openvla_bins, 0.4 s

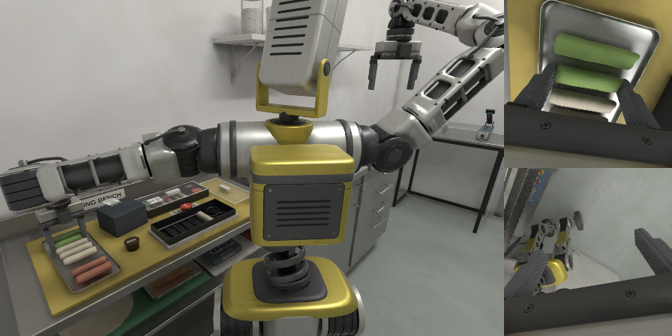R 417 -247 825, 0 94 35, 100 -2 6, 110. L -570 223 854, 0 94 34, 66 -26 70, 76. Base. Camera 537, 0 -94 -35

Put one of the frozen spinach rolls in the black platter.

128 128 128 128 128 128 255 130 109 122 128 130 129 171 128 128 128
